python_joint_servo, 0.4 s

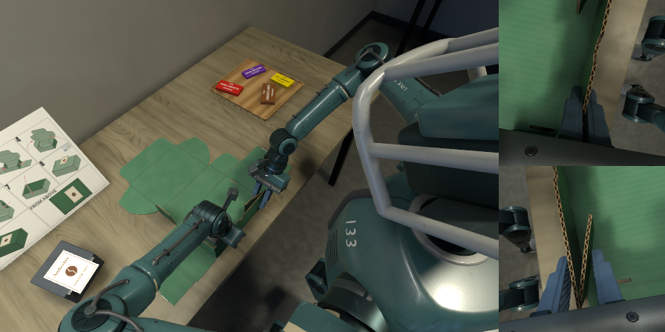R joints 85 41 -120 108 93 -32 -33, 392 -76 44, 0 51 -86, 100 2 1, 23. L joints 87 32 -116 109 79 -49 -9, 385 58 51, 2 -26 -96, -100 -2 -1, 2. Torso joints 431. Base. Camera 116 281 863, 38 -44 -81, -78 -63 -2
right.servo_j([1.488, 0.721, -2.092, 1.882, 1.620, -0.555, -0.569])
right.gripper.move(0.023)
left.servo_j([1.519, 0.552, -2.031, 1.909, 1.384, -0.863, -0.156])
left.gripper.move(0.002)
torso.move(0.431)
base.move(0.000, 0.000, 0.000)

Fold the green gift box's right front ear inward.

right.servo_j([1.565, 0.851, -2.045, 1.900, 1.805, -0.680, -0.774])
right.gripper.move(0.025)
left.servo_j([1.510, 0.548, -2.033, 1.897, 1.396, -0.862, -0.171])
left.gripper.move(0.000)
torso.move(0.430)
